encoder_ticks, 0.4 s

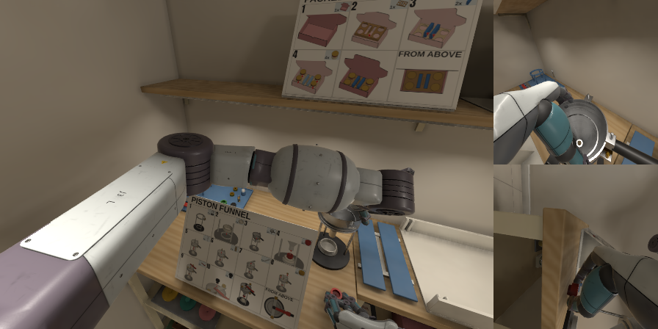R joints -7 68 -27 125 -51 -1 25, 468 -242 20, 88 7 -46, -6 100 5, 16, tips 22 33 153, 23 81 155, 9 56 78. L joints 97 1 -96 96 46 -100 147, 648 -258 234, 28 -29 -91, -71 -71 1, 119, tips 21 18 150, 29 -136 149, 5 -134 154. Torso joints 553. Base. Camera 139 9 696, 85 9 -52, 10 -99 0
1967,2824,1740,3476,1473,2031,2328,16,22,33,153,23,81,155,9,56,78,3150,2054,960,3135,2570,905,3716,119,21,18,150,29,-136,149,5,-134,154,553,0,0,2048

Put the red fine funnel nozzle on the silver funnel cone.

1968,2824,1738,3475,1473,2031,2328,1,23,48,149,25,66,150,9,56,78,3151,2054,955,3134,2570,910,3721,119,20,18,150,28,-136,149,6,-134,155,553,0,0,2048
